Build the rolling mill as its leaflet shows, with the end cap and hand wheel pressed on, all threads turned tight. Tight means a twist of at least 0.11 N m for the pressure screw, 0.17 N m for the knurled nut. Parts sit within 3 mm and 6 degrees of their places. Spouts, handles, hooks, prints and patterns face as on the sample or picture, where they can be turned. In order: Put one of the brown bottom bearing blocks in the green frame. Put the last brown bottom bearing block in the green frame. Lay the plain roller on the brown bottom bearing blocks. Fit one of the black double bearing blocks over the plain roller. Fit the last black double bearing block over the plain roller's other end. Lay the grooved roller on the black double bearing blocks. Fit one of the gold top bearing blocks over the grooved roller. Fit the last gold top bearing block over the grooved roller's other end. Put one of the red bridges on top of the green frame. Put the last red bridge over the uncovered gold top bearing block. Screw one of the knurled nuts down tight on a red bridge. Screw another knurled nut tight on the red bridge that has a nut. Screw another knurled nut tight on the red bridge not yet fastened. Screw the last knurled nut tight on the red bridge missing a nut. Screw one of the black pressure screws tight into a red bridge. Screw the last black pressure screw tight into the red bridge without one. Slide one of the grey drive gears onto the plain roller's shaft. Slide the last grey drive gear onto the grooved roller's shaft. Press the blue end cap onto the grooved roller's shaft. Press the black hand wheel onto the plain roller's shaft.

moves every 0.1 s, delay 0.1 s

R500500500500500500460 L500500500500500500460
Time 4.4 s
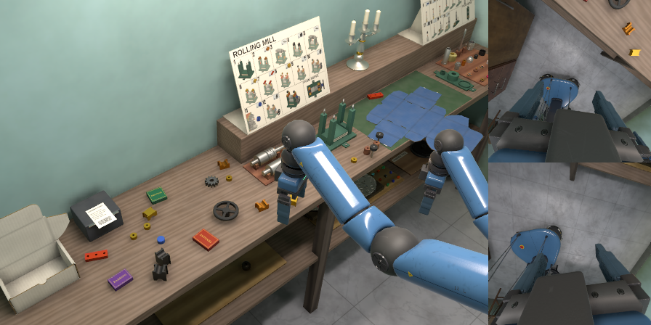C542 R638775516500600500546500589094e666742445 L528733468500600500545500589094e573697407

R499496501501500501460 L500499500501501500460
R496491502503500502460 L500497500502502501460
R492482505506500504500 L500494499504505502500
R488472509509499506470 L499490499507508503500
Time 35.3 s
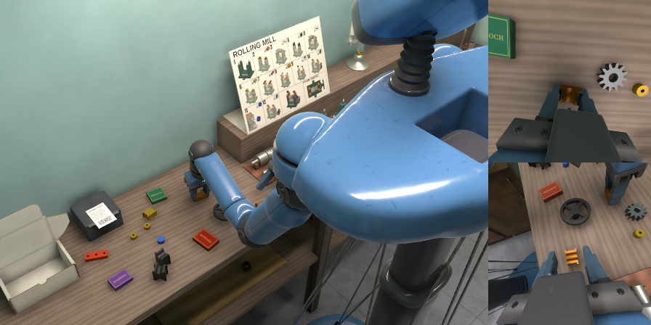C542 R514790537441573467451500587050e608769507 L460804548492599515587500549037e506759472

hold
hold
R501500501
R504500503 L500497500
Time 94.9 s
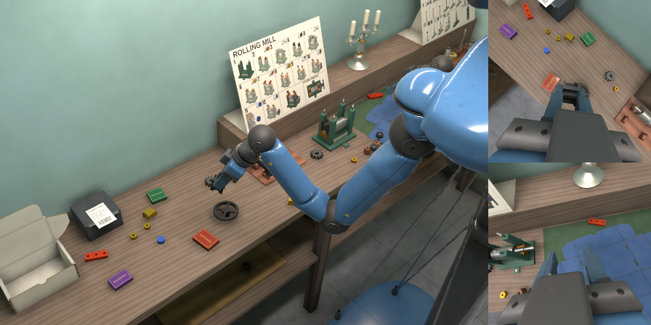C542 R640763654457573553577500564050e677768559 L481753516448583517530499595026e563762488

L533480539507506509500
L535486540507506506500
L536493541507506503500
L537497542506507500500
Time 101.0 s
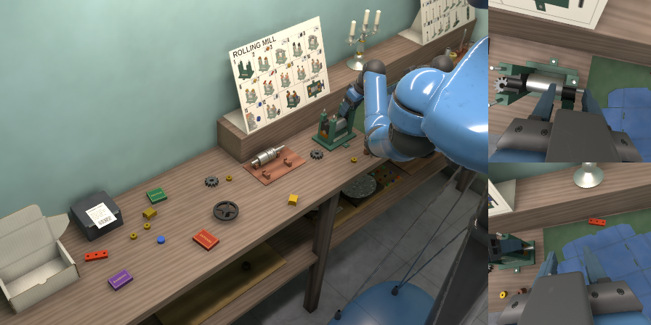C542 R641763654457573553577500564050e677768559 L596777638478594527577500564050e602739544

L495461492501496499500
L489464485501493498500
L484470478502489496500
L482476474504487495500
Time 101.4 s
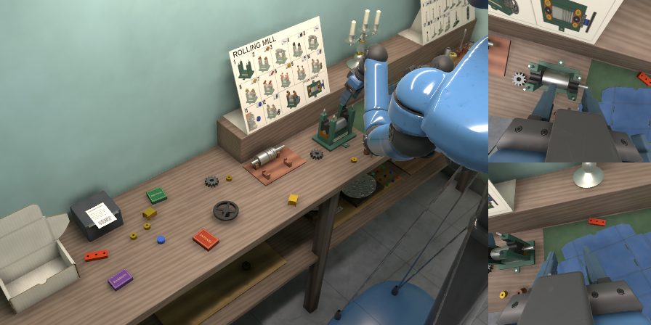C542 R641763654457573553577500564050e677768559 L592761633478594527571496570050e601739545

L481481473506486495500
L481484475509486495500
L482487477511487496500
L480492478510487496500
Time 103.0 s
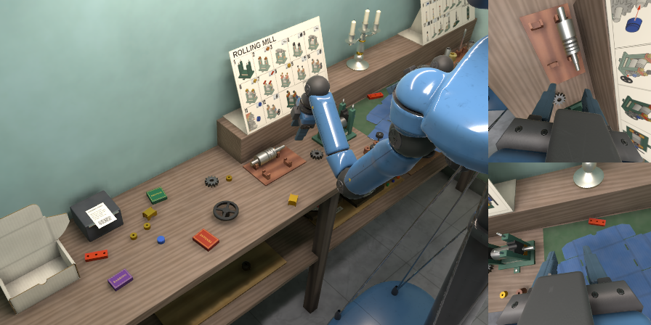C542 R641763654457573553577500564050e677768559 L542772594482596523480473594050e580758518

L467519482501483495500
L467518489501483496500
L469517499502484496500
L473514509502485497500
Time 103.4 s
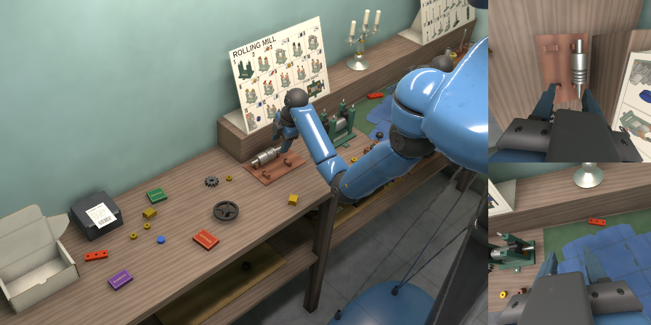C542 R641763654457573553577500564050e677768559 L527781588484597520455475585050e575758514

L478511514501487497500
L485507513501491498500
L491504510501494499500
L496501505
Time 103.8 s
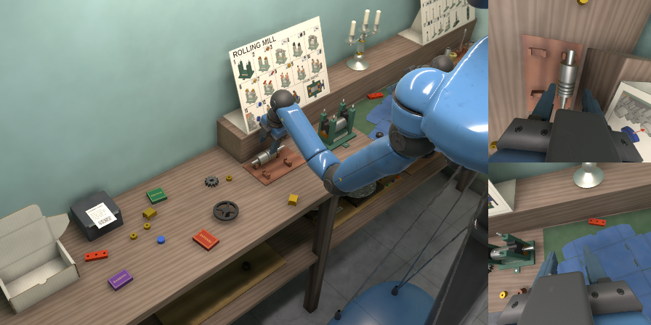C542 R640763654457573553577500564050e677768559 L518786593484597519439476576050e569755518

hold
hold
L500502500
L500507501
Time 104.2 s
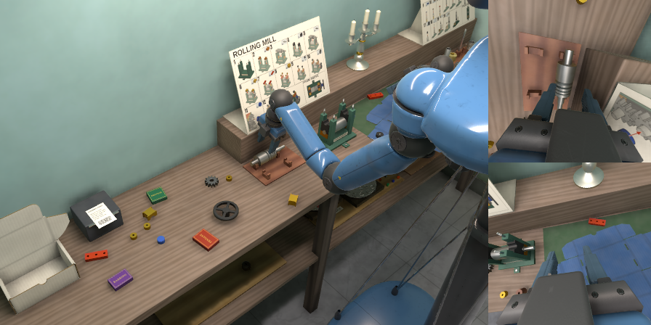C542 R641763654457573553577500564050e677768559 L518786594484597519438475575050e568754519

L500513501
L500518501
L500521500
L501520500
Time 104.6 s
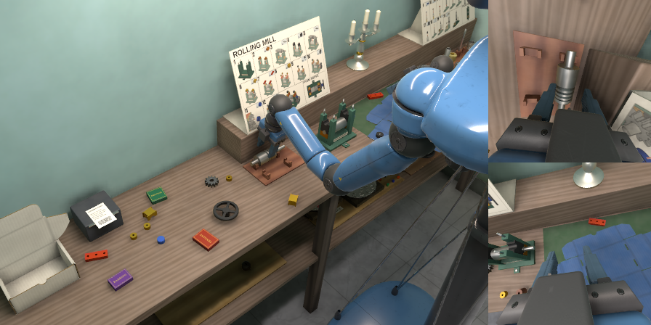C542 R641763654457573553577500564050e677768559 L518793594484597519438476575050e569755518

L501517500
L500514500
L500509500
L500504499
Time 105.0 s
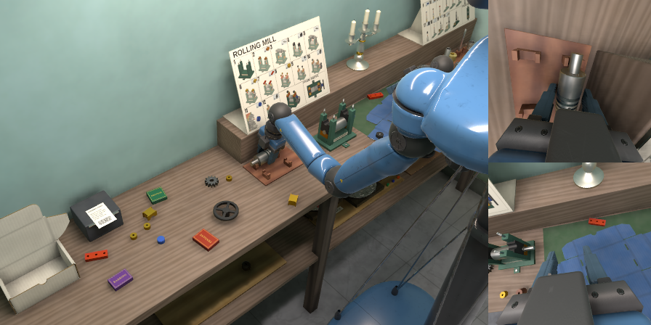C542 R641763654457573553577500564050e677768559 L518800594484597519438476575050e570755517

L500501500
L500500500
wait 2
L500500500500500500460
L500500500500500500460
L500499500500500500460
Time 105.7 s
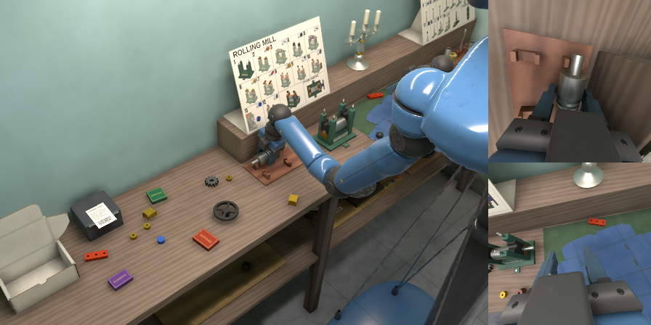C542 R641763654457573553577500564050e677768559 L518801594484597519438475575050e570756517

hold
L500500500500500500460
hold
L500498500
L500495500
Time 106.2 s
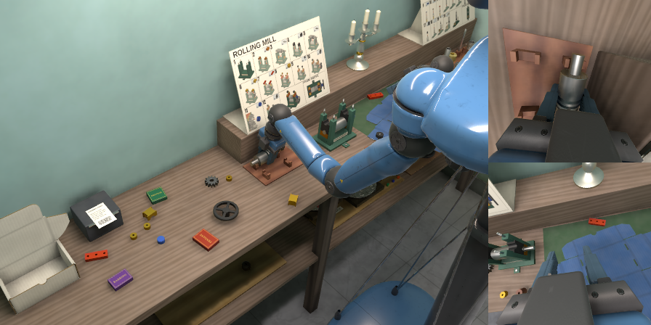C542 R641763654457573553577500564050e677768559 L518801594484597519438476575041e570756517

L500487500
L501476500
L503466501
L506455502500500500500
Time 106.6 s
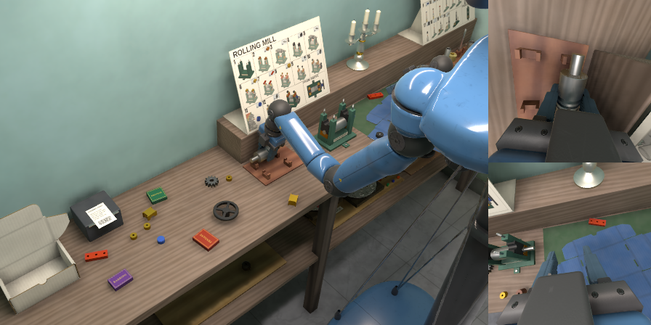C542 R640763654457573553577500564050e677768560 L518795594485597518438476575041e570755517

L510449505
L513448507
L516449509501500500500
L518451511505500501500
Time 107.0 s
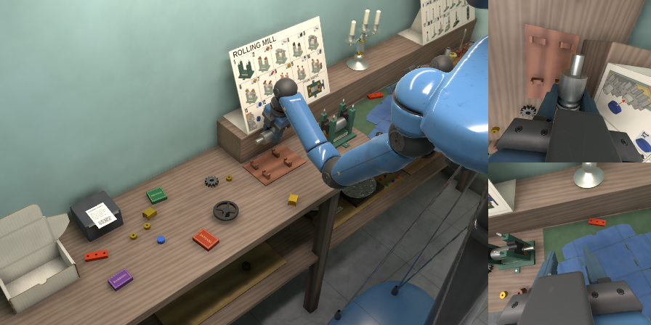C542 R640763654457573553577500564050e677768559 L522775596485597518438476575041e568752522

L522457514507500503500
L528466516508500503500
L535477520506500501500
L542488523503500498500
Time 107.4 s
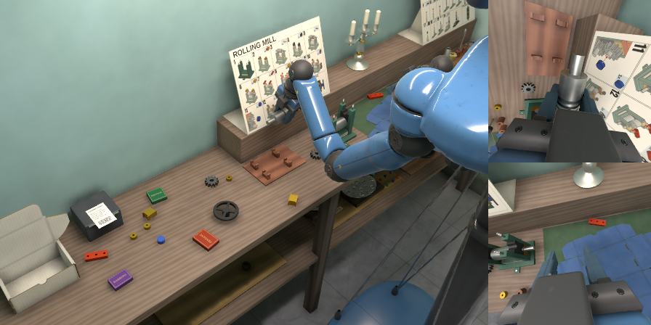C542 R640763654457573553577500564050e677768559 L533759603482594528439467572041e571750527

L546493524501501497500
L547496524500501497500
L547497524499500496500
R501499499 L548497524498500495500
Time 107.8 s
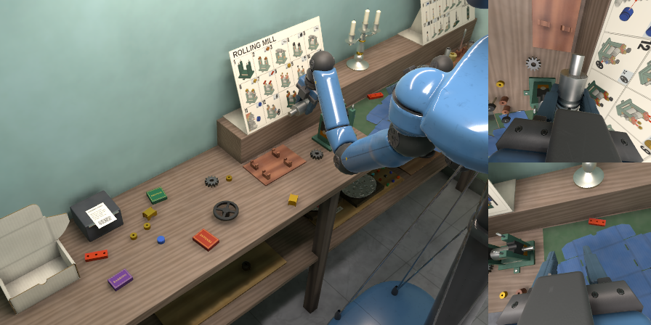C542 R640764654457573553577500564050e677768559 L553758615487595528438470572041e578747533

L548496523497501495500
L547496522496501496500
L545498521493501496500
L541501518491501496500
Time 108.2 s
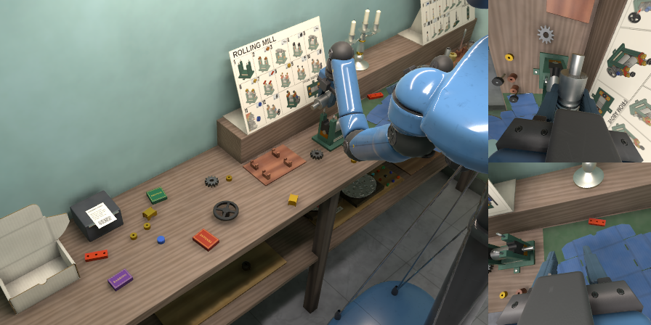C542 R640763654457573553577500564050e677768559 L574758625494597522436479574041e586741542

L531504513489500496500
L520507507488500497500
L511507502490500498500
L504506499494500499500
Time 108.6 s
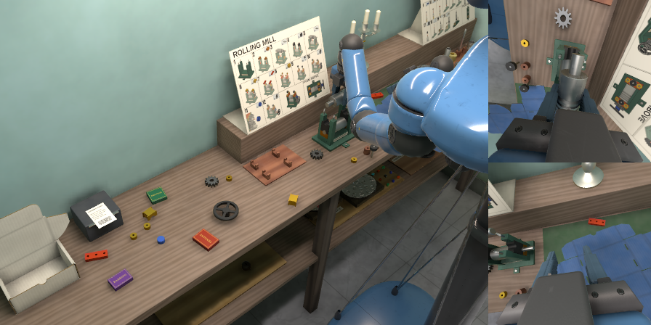C542 R641764654457573553577500564050e677768559 L586762631499600505436496577041e591730551

L500502498497500500500
L499498497498500500500
L500496498
hold
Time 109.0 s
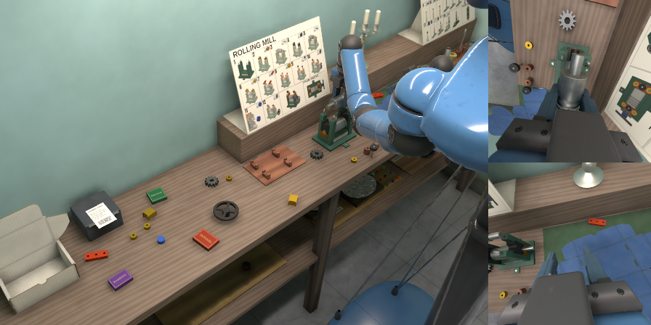C542 R640763654457573553577500564050e677768559 L587764630500600500436500577041e591727553

hold
L500500500499500501500
L500504499498500502500
L501511499497500504500
L501516499496501505500
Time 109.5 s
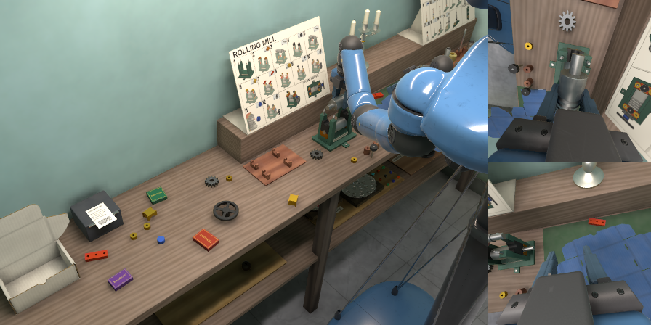C542 R640763654457573553577500564050e677768559 L587766630498600498436500577041e592727554

L501517499497501504500
L501515500499500502500
L500510499
L500505499500500501500
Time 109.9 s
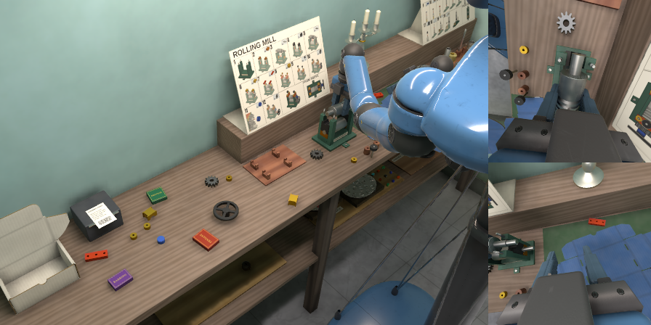C542 R641764654457573553577500564050e677768559 L587775630493600494436500577041e593725555

L501502499
L502500500
L502498500501500499500
L502497500
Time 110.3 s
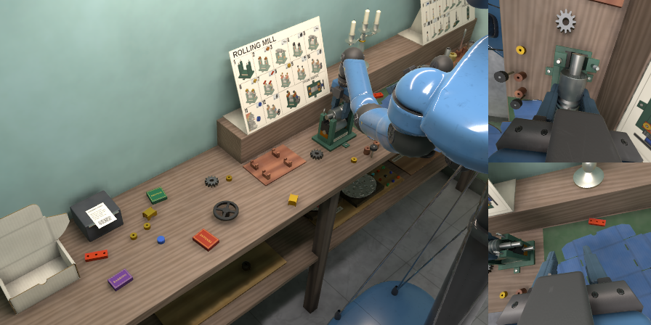C542 R640763654457573553577500564050e677768559 L587778630492599493436500577041e594726554

L501499500502500498500
L501500500503500497500
L501502500503500497500
L500502499503500497500
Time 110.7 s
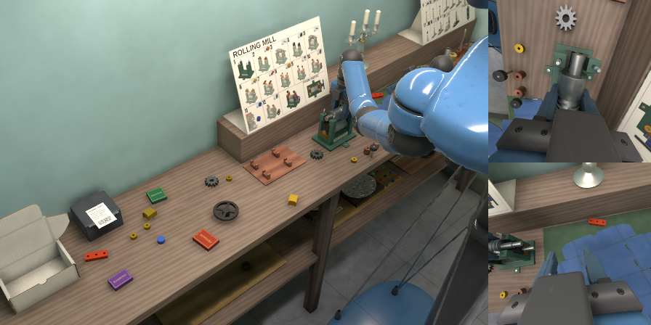C542 R640763654457573553577500564050e677768559 L587779630495600496436500577041e593728553

L500504499502500497500
L500503499501500498500
L500502499
L500500499
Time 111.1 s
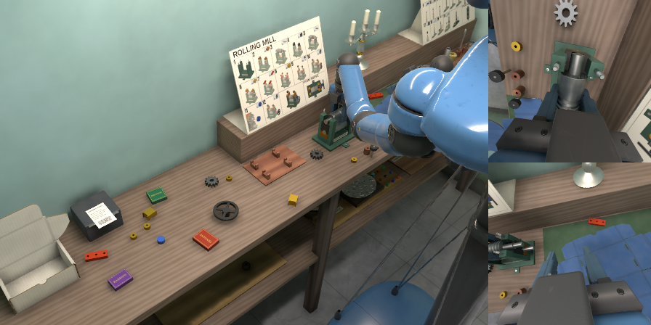C542 R641764654457573553577500564050e677768559 L587782630499600499436500577041e592731551

hold
L500498499500500500500
hold
hold
L500501499500500500513
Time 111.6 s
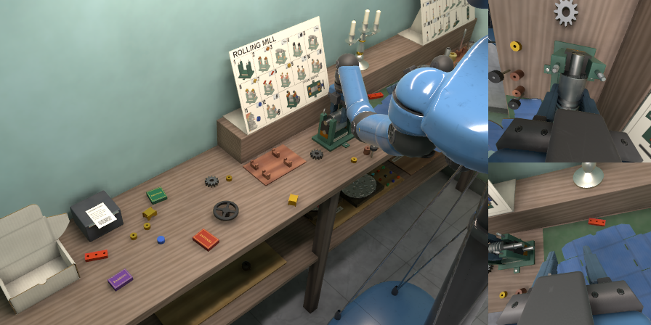C542 R641763654457573553577500564050e677768559 L587782630500600500436500577041e592731551

hold
hold
hold
hold
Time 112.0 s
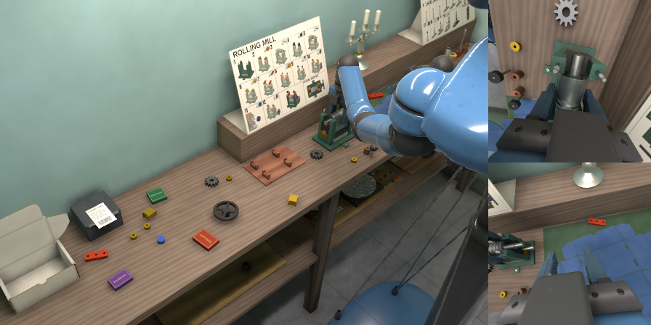C542 R641763654457573553577500564050e677768559 L587783630500600500436500577054e592731551

hold
L500497500
L501494500
L501486500
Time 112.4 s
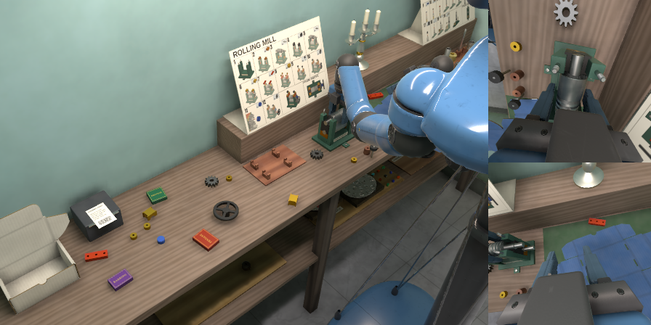C542 R641763654457573553577500564050e677768559 L587782630500600500436500577054e591731551

L500475500
L499467499502501500500
L499465498504502500500
L497471495506505501500
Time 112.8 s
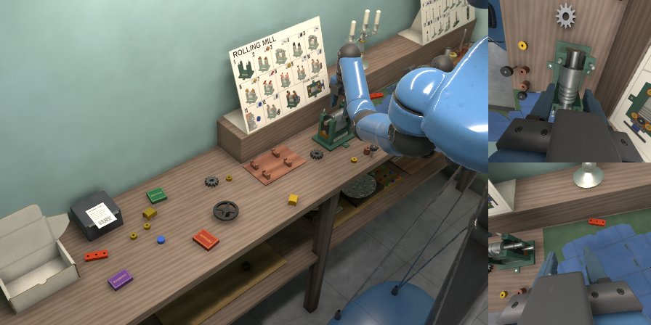C542 R641763654457573553577500564050e677768559 L587771630500600502437498578054e591730551

L494481491509508501500
L491491486511511501500
L489497482511514502500
L488499480509515503500
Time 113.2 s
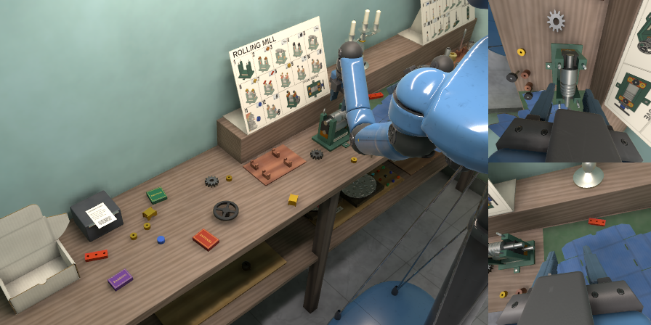C542 R641763654457573553577500564050e677768559 L584763626499599517449485585054e590738545

L488500479508516504500
L488500478507517505500
L488500477506517505500
L488499477506517505500
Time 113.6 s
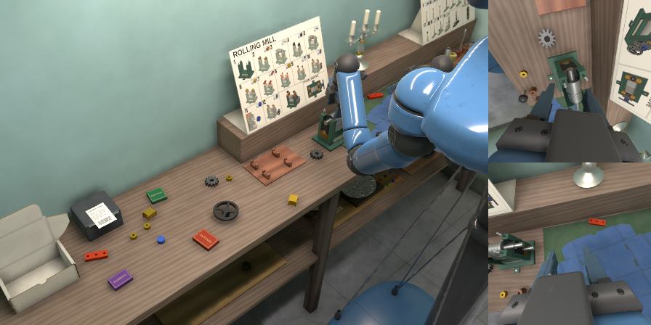C542 R641763654457573553577500564050e677768559 L578763616499596530473471592054e588749533

L487499477506517506500
L487500476505516507500
L486500476504516507500
L487500476504517508500
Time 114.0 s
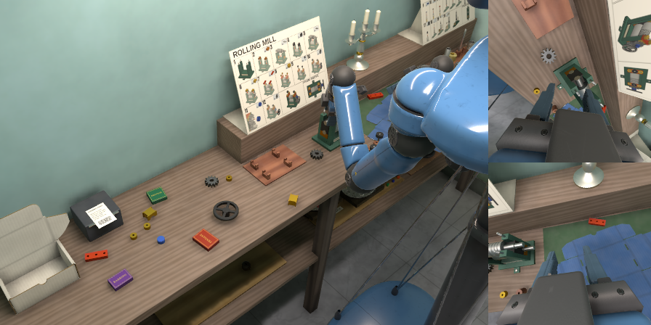C542 R641763654457573553577500564050e677768559 L573763605499592538500462592054e587756522

L487500476504517508500
L487499476504516508500
L487499477504516509500
L487500477504516509500
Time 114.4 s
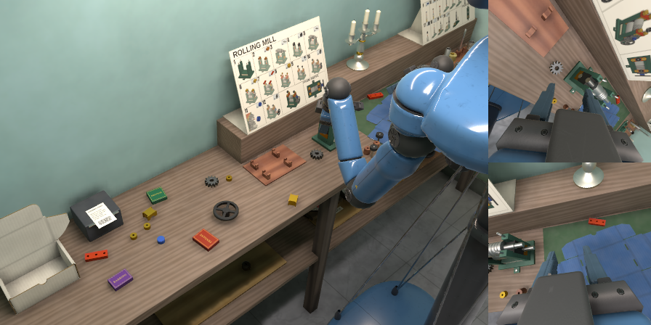C542 R641763654457573553577500564050e677768559 L567762595498589545529458586054e586761512

L487500476504515509500
L487500476503515510500
L487499476503516511500
L487500476502516511500
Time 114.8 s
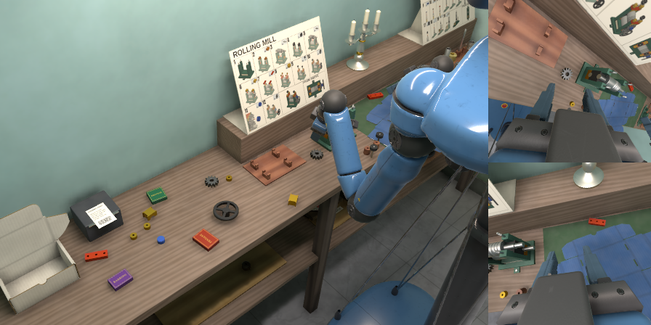C542 R641763654457573553577500564050e677768559 L561762584496586551555459573054e586765501

L487501476501515510500
L488503476501515510500
L488507476499516509500
L488512477497516508500
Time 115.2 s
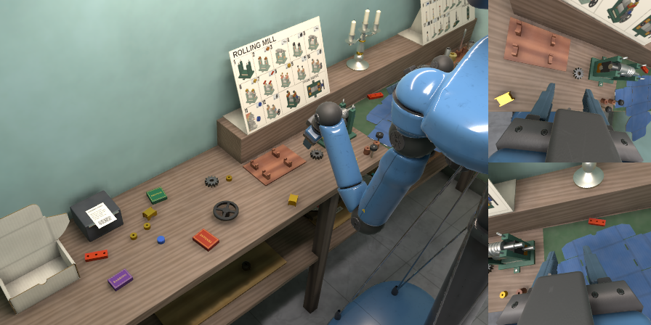C542 R641763654457573553577500564050e677768559 L555763573496584554576468556054e587767492

L489516477496517507500
L490518477496518506500
L490519476496518505500
L489520476497518504500
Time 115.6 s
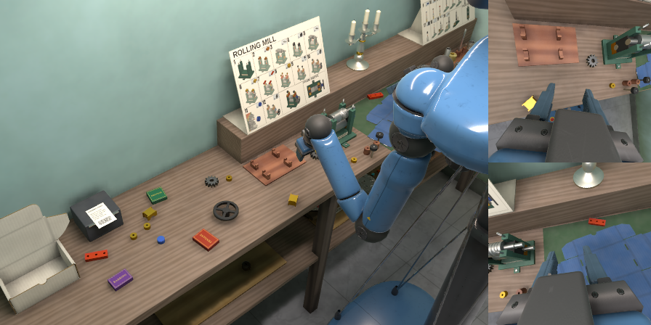C542 R641763654457573553577500564050e677768559 L550770563501587549591479535054e589768485

L489520476497518503500
L490519476499518504500
L490519477501518504500
L489519478502517505500
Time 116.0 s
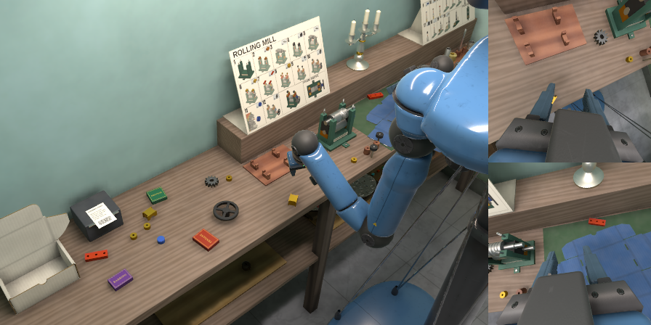C542 R641763654457573553577500564050e677768559 L546779552510588546599485508054e591769481

L489518479504517506500
L491517480504516507500
L491514482505514507500
L493511486504511506500
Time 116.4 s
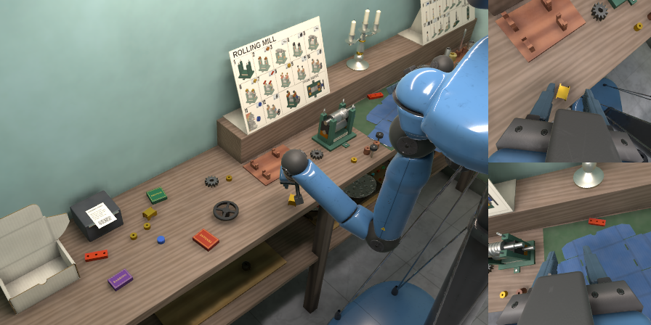C542 R641763654457573553577500564050e677768559 L541787543514586548598494482054e595769477

L495508491502507504500
L497504496501504502500
L499501499
hold
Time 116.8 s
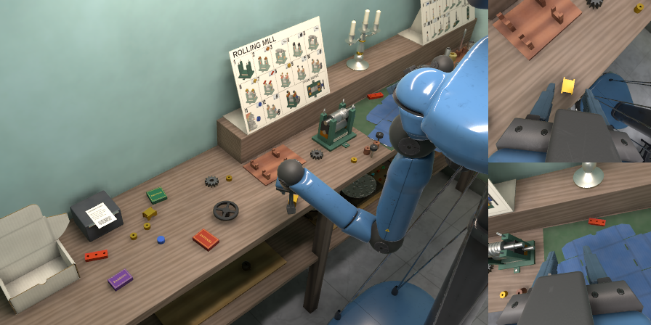C542 R641763654457573553577500564050e677768559 L539790539514585550596500473054e597769476

hold
L500503501
L500507502
L500513504
L501517504
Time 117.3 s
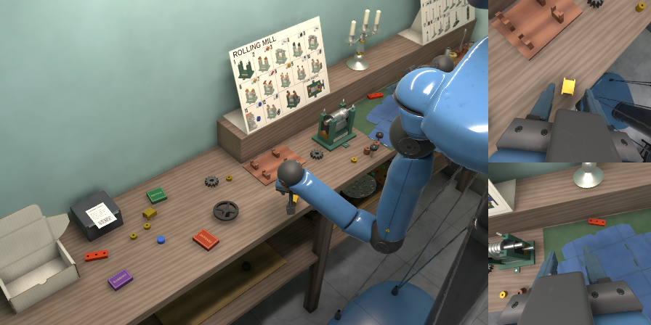C542 R641763654457573553577500564050e677768559 L539792540514585550596500473054e597769476

L500517502
L500514501
L500509500
L500505500
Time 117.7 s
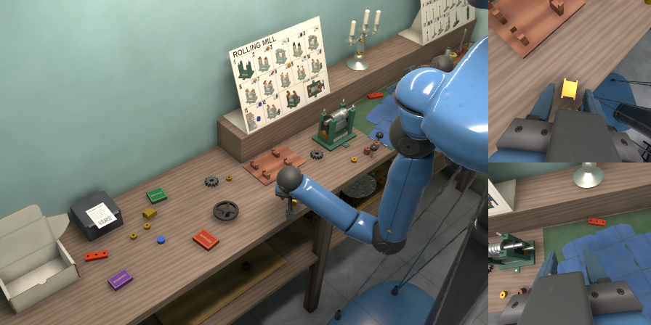C542 R641763654457573553577500564050e677768559 L539799541515585550596500473054e599769475

hold
hold
hold
L500500500500501500460
L500500500500501500460
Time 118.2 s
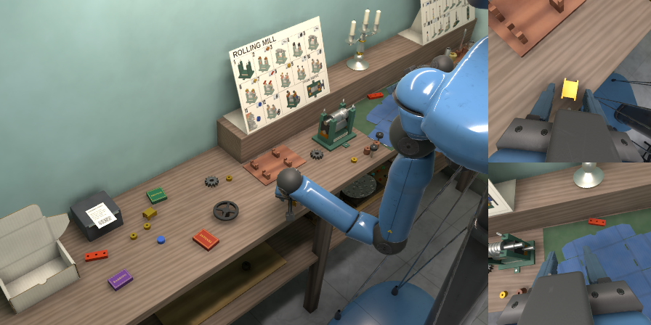C542 R641763654457573553577500564050e677768559 L539800541514585550596500473054e599769475

L500500500500500500460
hold
L500499500500500500460
L500499499500500500469
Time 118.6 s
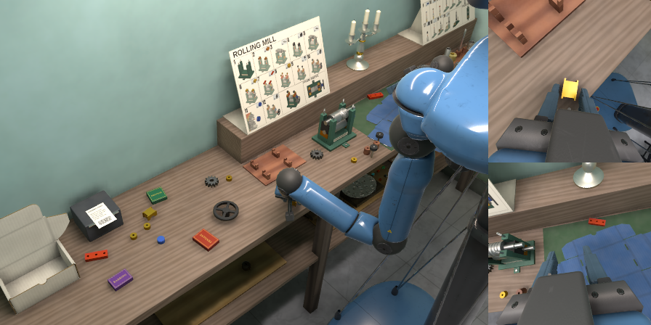C542 R641763654457573553577500564050e677768559 L539801541515585550596500472031e599769475

hold
hold
L500497500
L500494500
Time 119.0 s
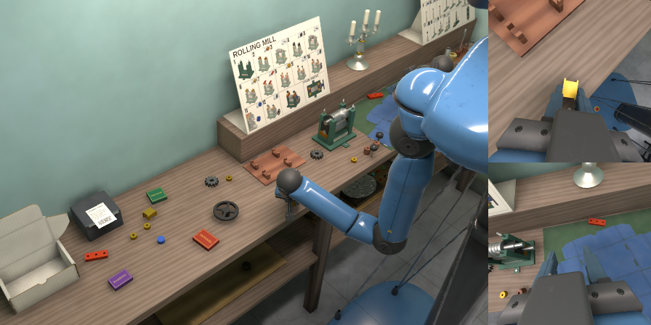C542 R641763654457573553577500564050e677768559 L539800541515585550596500472026e599769475

L501486502500499500500
L503476506500497500500
L506467512500495500500
L509462518499492500500
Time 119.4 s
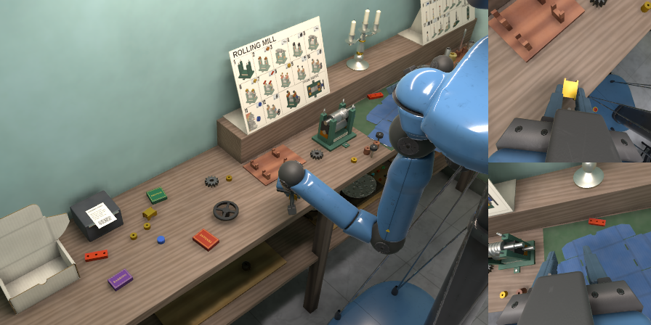C542 R641763654457573553577500564050e677768559 L540792543513586550597500476026e598769476

L511459524498489500500
L513458529499487500500
L514459531501487501500
L514460531503487502500
